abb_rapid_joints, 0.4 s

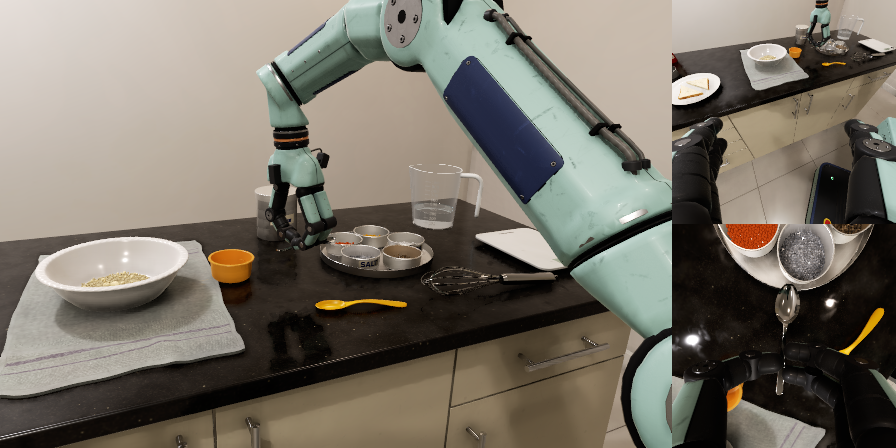R joints 18 37 -26 63 -31 88 141, 561 -635 74, -9 -2 -100, -92 40 7, 0, tips 0 -13 158, 15 8 159, -15 8 159. L joints -4 1 -4 126 35 50 -24, 494 83 226, 30 -76 -58, -91 -40 6, 152, tips 0 92 177, 15 -91 178, -15 -91 178. Torso joints 474. Camera 214 133 388, 33 -89 -31, -94 -35 3
T_ROB_R: MoveAbsJ [17.7,36.6,-26.0,63.0,-30.6,88.2,141.4], vmax, fine, tool0;
T_ROB_R: g_MoveTo 0.0;
T_ROB_R: Set_thumb [0.0,-12.7,158.1];
T_ROB_R: Set_index [15.2,8.4,159.5];
T_ROB_R: Set_middle [-15.2,8.4,159.4];
T_ROB_L: MoveAbsJ [-4.5,1.1,-3.6,126.2,35.1,50.3,-24.0], vmax, fine, tool0;
T_ROB_L: g_MoveTo 152.3;
T_ROB_L: Set_thumb [0.0,92.1,176.5];
T_ROB_L: Set_index [15.2,-90.6,178.0];
T_ROB_L: Set_middle [-15.2,-90.6,178.0];
Set_torso [474.5];

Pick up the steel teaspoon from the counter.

T_ROB_R: MoveAbsJ [21.0,37.1,-23.9,56.8,-36.2,98.6,117.7], vmax, fine, tool0;
T_ROB_R: Set_thumb [0.0,-10.9,156.7];
T_ROB_R: Set_index [15.2,7.0,158.8];
T_ROB_R: Set_middle [-15.2,7.5,158.7];
